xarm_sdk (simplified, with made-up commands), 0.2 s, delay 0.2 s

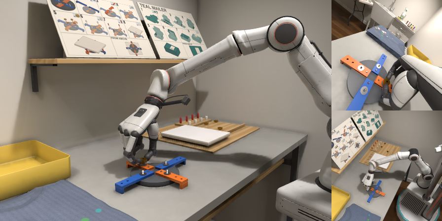R 478 491 31, 0 -1 -100, -23 97 -1, 8, tips 24 46 154, 25 86 156, 9 65 89, -14 61 80, -31 60 72. Base. Camera -263 913 358, 81 -56 -18, -57 -82 0
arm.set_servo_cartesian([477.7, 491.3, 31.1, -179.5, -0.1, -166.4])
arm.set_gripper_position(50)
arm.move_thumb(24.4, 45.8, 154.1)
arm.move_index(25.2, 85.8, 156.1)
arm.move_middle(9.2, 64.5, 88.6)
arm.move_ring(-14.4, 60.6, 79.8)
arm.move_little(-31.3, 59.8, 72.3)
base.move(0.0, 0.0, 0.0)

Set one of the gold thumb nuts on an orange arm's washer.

arm.set_servo_cartesian([477.3, 490.9, 25.5, -179.6, -0.1, -166.4])
arm.set_gripper_position(0)
arm.move_thumb(25.5, 53.8, 151.6)
arm.move_index(26.6, 78.2, 153.1)
arm.move_middle(9.2, 64.5, 88.5)
arm.move_ring(-14.7, 61.0, 79.7)
arm.move_little(-30.7, 59.7, 72.2)
base.move(0.0, 0.1, 0.0)
